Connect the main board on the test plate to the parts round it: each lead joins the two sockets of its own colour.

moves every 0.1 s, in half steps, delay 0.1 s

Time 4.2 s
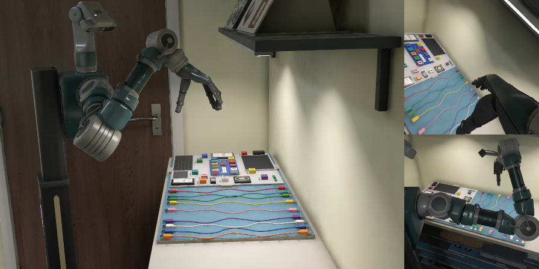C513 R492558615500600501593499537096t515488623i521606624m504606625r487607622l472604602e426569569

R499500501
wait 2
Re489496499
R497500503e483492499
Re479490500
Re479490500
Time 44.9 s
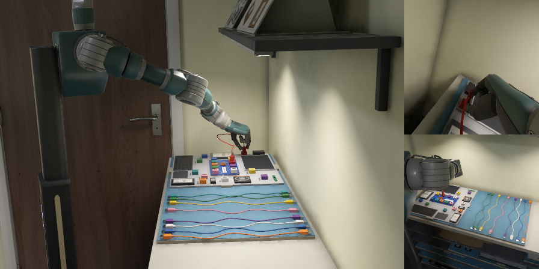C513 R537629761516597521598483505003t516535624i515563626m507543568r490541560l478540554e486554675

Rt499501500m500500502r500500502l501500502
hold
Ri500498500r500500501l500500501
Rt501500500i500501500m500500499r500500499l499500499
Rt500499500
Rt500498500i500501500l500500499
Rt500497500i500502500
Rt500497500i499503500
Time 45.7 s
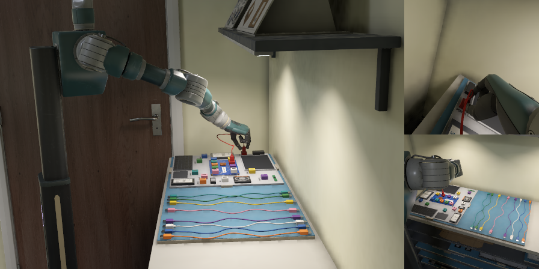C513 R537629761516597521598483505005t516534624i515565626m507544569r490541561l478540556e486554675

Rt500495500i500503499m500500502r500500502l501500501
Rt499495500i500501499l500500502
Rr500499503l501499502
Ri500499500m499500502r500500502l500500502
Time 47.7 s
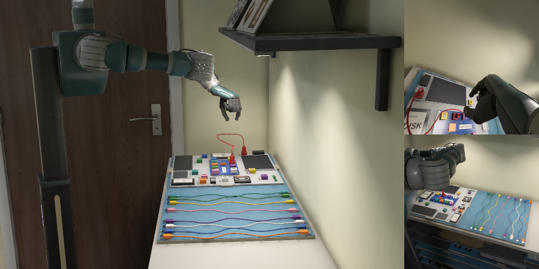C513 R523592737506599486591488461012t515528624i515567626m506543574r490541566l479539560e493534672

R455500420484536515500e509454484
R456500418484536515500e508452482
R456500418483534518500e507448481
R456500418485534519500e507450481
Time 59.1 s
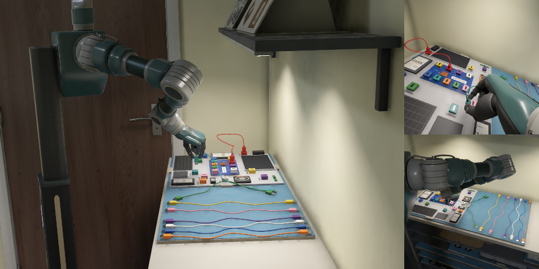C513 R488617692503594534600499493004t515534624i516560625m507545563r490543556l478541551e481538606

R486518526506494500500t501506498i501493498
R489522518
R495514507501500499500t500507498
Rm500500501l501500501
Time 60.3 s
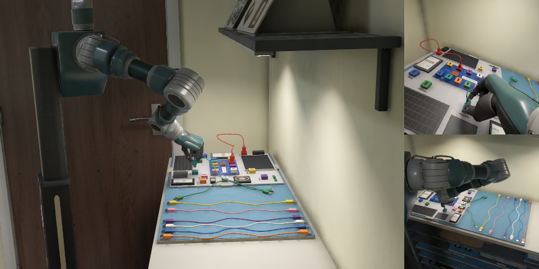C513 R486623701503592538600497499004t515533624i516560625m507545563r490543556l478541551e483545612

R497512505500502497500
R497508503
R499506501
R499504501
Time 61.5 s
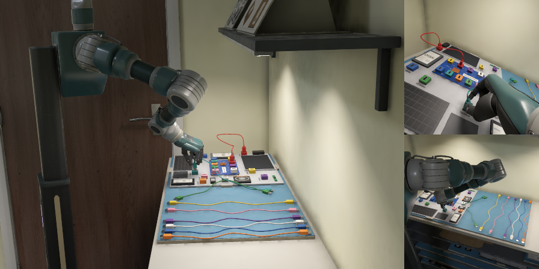C513 R486626701504596529600496501004t515534624i516560625m507545563r490543556l478541551e485546617

R497502494472496498500t501512497i502488496m500500499e518490535
R497502494475496499500t501514496i502486495
R499502496483498499500t501515495i502485494
Rt501517494i503483494
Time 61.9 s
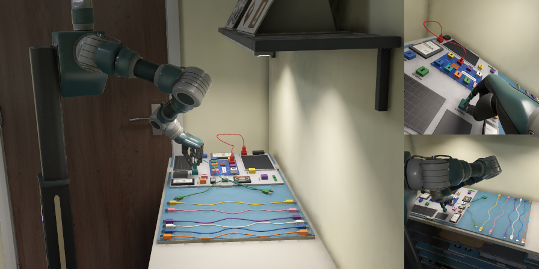C513 R486627700504599512600495505003t516534624i516560625m507545563r490543556l478541551e488545624

Rl500500499
hold
Rt502520493i503480492
R497502500501502499500t503530486i505470485m500500501l500500501
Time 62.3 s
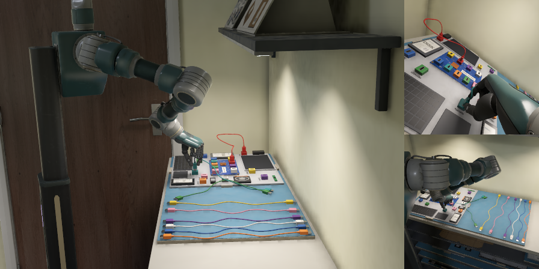C513 R486627699504599511600495505003t516535624i517560625m507545563r490543556l478541551e488545625

R497502500504502499500t503533484i505467483
R497504500
R497506500l501500500
R496510498500500497500t504533484m500501499
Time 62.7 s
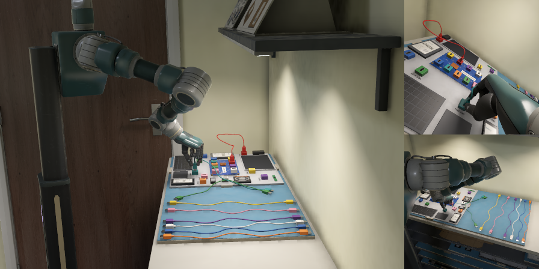C513 R486627700505599513600495504002t516536624i516560625m507545563r490543556l478541551e488545624

R496514498
R496518498
R496518498499500499500
R495518497499500493500
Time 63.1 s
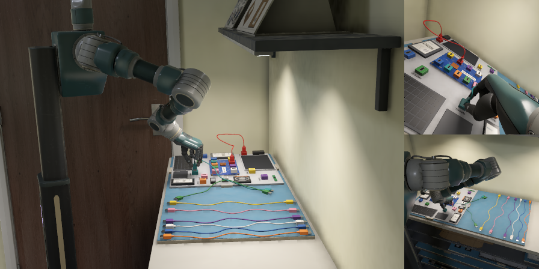C513 R486628699506599513600493504002t516536624i516560625m507546562r490543556l478541551e488546624

R495516497499500490500
R499514499498500504500
R503514500498500518500e503484492
R499514501500500506500e503496503
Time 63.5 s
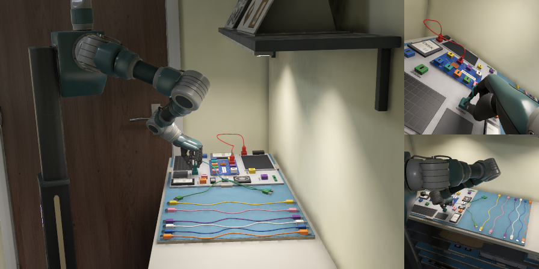C513 R486629699507599513600493504001t516536623i516560625m507546562r490543556l478541551e487548625

R493514501499500487500
R497516503497500497500
R503516500498500515500
R500516497500500506500
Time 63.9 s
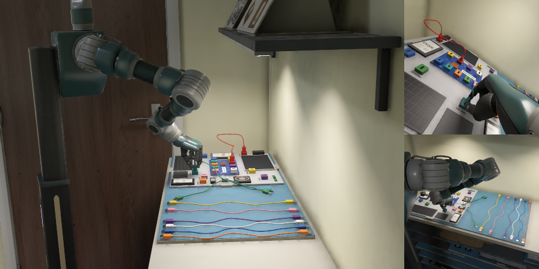C513 R486629699507599513600493504001t515536623i516560625m507546562r490543556l478541551e488547625

R495516497499500487500
R493516498499500490500
R497516500498500504500
R500516500
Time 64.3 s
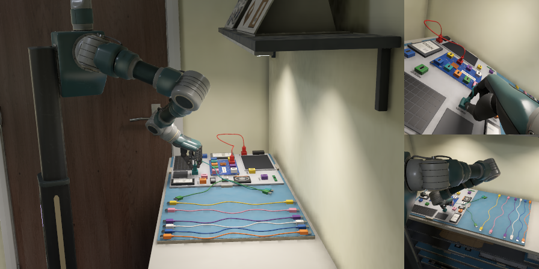C513 R486629699510599513599490504001t516537623i516561626m507546562r490543556l478541551e487548625

hold
hold
R499492501t504535483i507463480e504488499
R497472500t504535482i508463479e506478495
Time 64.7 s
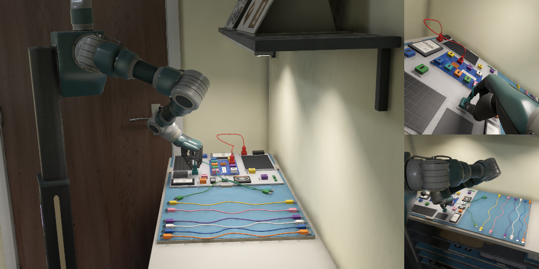C513 R486629699508599513600492504001t516537623i516560626m507546562r490543556l478541551e487547624

R497466497499500499500i508462479
R496466493497500494500t504537481
R492482488496498493500t504534483i507465481
R495496491t503527489i506471487m500500499r500501499l500501499
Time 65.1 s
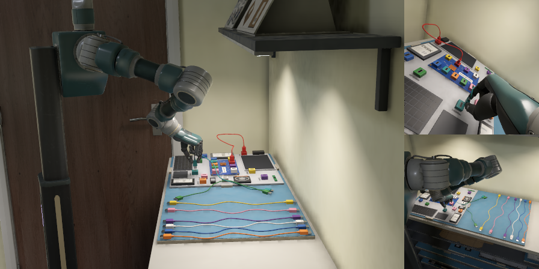C513 R486623698509599512599490504002t515536624i515560626m507546562r490543556l478541551e488544624

Rt502519493i504479492
R497500500499500499500t502518494i504480493
hold
Rm500500501
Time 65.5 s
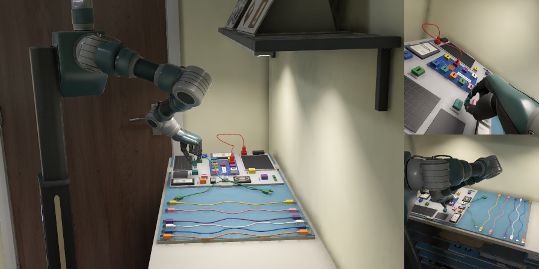C513 R486623697511599511599489505003t515535624i518560626m507546561r490543555l478542550e488544623

R499500501
hold
hold
hold
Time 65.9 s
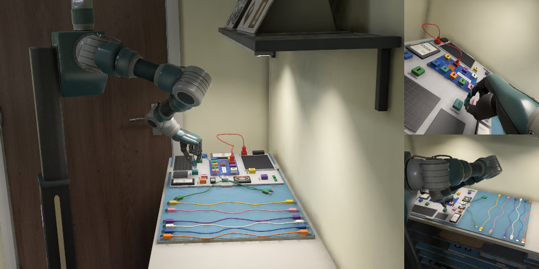C513 R486623697511599510599489505002t514535624i519560626m507546562r490543555l478542550e488544623

hold
hold
hold
hold
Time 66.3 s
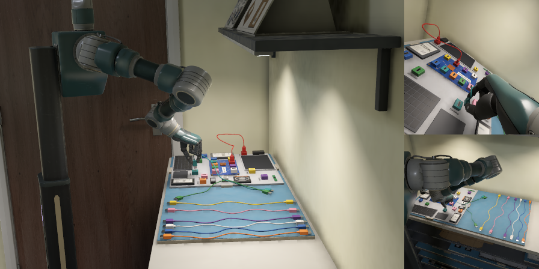C513 R486623697511599510599489505002t514535624i519560626m507546562r490543555l478542550e488544623

hold
hold
hold
hold
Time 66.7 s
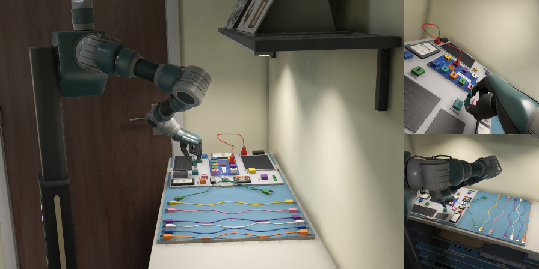C513 R486623697511599511599489505002t514535624i519560626m507546562r490543555l478542550e488544623

hold
hold
R495502507507504502500t503517494i500481493l500499501
R495504512514508504500t502515495i499484494
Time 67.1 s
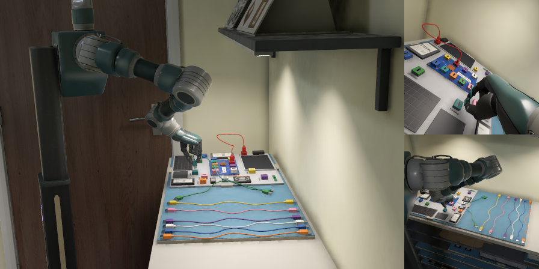C513 R486623697511599511599489505002t514535624i519560626m507546562r490543555l478542550e488544623

R495508512515508505500t502513496i500485495
R497508508511506503500t502512496i501486495l501500500
R499508501t502512497i502487496
R500504500t502511497i502488496
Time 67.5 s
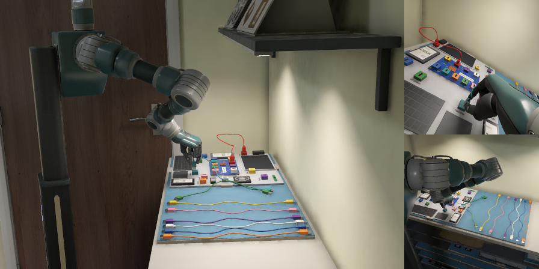C513 R486625699509598519600491499003t514535624i515560626m507546562r490543555l478542551e487546622

R500504500t502511497
hold
R500502500t502511497i502489497
R500502500r500500501
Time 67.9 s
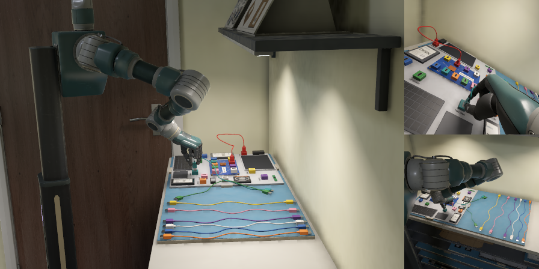C513 R486626699509598519600491499004t514534625i516560626m507546562r490543555l478542551e486547622

R500504500t501510497
R497504500
Rt501511497i501488496
R497504500t502513496i502486495
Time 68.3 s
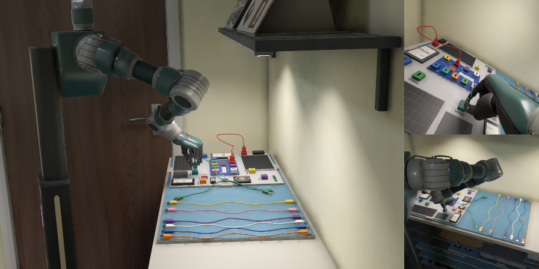C513 R486626699509598520600491499003t514535625i516561626m507546562r490543556l478542551e486547621

R497506503490500501500t502514496i502484495e507498520
R494506505482500500500t502516495i503483494
R494506505483500499500t502517494i503481493
Rt502519493i503479492
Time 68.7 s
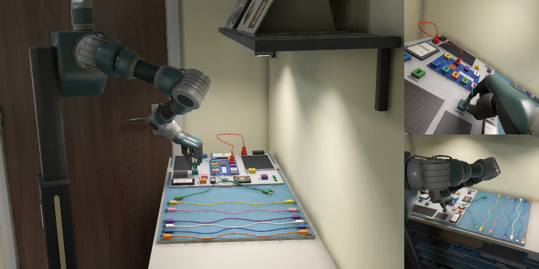C513 R486626699509599512600491499003t515535624i516561626m507546562r490543556l478542551e488547625

R496506498
hold
hold
R496498501
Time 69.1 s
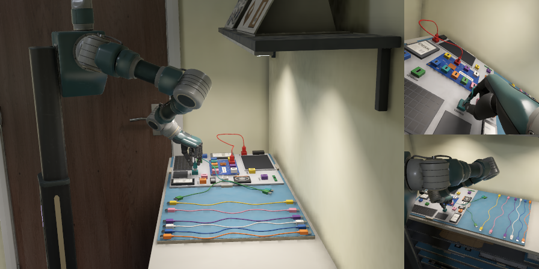C513 R486626699509599511600491500002t515536624i515561626m507546562r490543556l478542551e488547627

R499492501500500500500
R500488497506500500500
R499484493513500499500t502513496i503485495r500500499
R495488488514500498500t501509498i502489497
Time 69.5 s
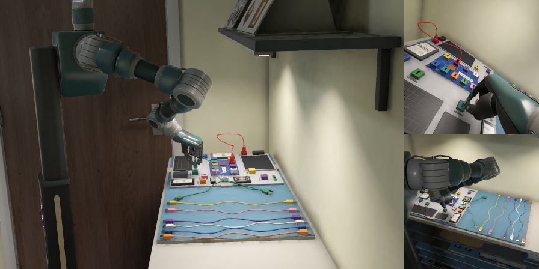C513 R487625699509599513600491499003t514535624i515560626m507546562r490543556l478542551e488546625

R493494490510500499500
R495498494504500499500m500499501r500500501
Rl500500501
hold
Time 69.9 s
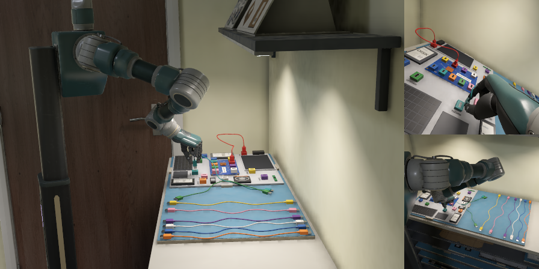C513 R486623697510598519599490499003t514534625i516560626m507545563r490543556l478542551e486545620

hold
R497502508504502504500
R498504515508504506500
R498508513508504506500e501498501
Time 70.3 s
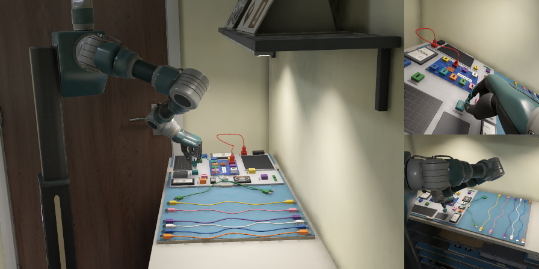C513 R486624698509598520600491498003t514534625i516560626m507544563r490543557l478542552e486546620

R497508508505502506500
R498506504503500503500
R501506501
R500504500
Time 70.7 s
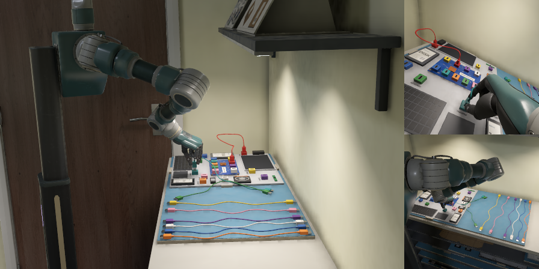C513 R486625700506597524600495496003t514534625i516560626m507544563r490543557l478542552e486546620

R497502500
R497502500
R500504500
R500504500
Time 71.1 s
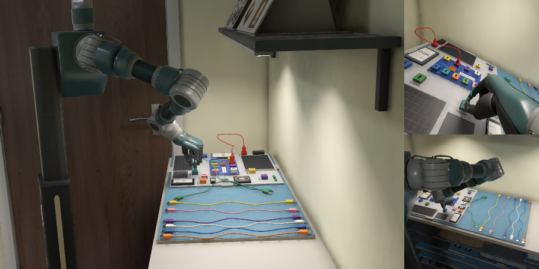C513 R486626699506597524600495496003t514534625i516560626m507544563r490543557l478542552e486546620

R497504500
R499504501t502512496i502487496
R499504501497500500500t502514495i502485495r500500499
R498504504483500499500t502516495i503483494l501500499
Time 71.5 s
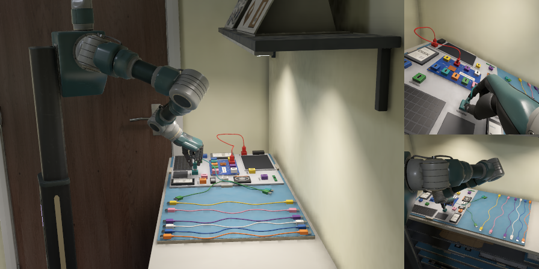C513 R487627699506597524600495496003t515534625i516560626m507544563r490543557l478542552e486546620

R498504507472500498500t502517494i503482493
R497504508477500499500t502519494i503480493
Rt502520493m500501499
Ri503480492
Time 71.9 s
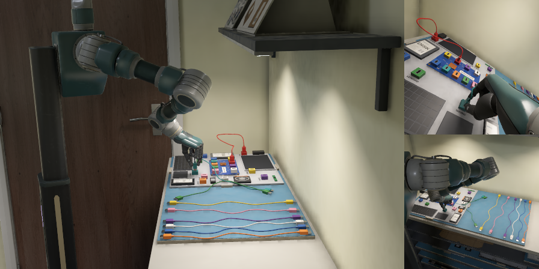C513 R486627700506599511600494497002t514535625i516560626m507545563r490543556l478542551e488547626

hold
hold
hold
R496504501501500499500
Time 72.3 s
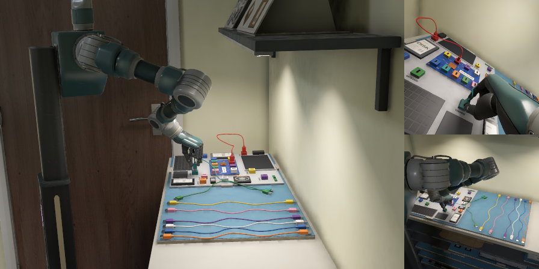C513 R486627700506599511600494497003t514535625i516559626m507545562r490543556l478542551e488547627

R496502501504500499500t504529488i506472487m500499501l500500501
R497504500504500499500t505536483i507465482
R497506500501500499500t505536482i507465481
R497510500500500497500t505536482
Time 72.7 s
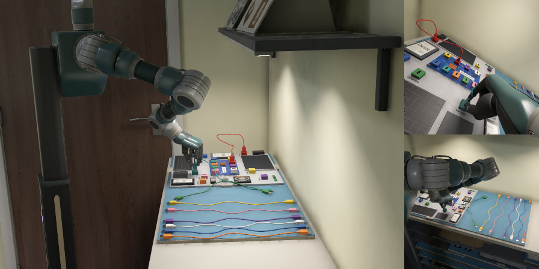C513 R486627700507599513600493497002t514535625i516559626m507545563r490543556l478542551e488547626

R496514501499500496500i507464481m500501500
R497518500e501506507
R499520499499500499500
R495520497499500493500
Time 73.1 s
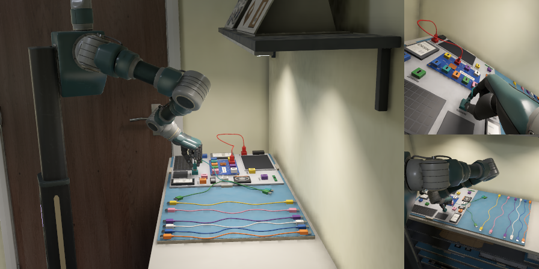C513 R486628700509599513600491497001t515536624i516560626m507545563r490543556l478542551e488548627

R495520497499500490500
R500514500498500504500
R504514502498500518500
R500514503500500506500
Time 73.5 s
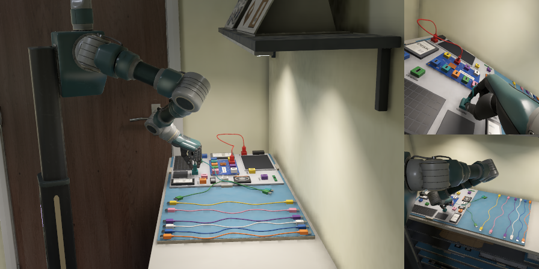C513 R486629700510599513600491497001t514537624i516560626m507545563r490543556l478542551e488549627

R496516504501500489500
R498516504499500499500e500506508
R504516502498500515500e503486495
R500516500500500506500e500498497
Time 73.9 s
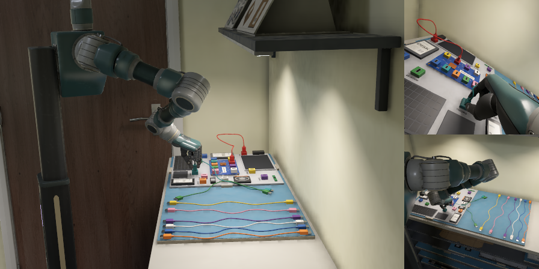C513 R486629700509599513600491497001t514537624i516560626m507545563r490543556l478542551e488549627

R494516500499500487500
R494516500499500490500
R499516501498498504500
R501516501
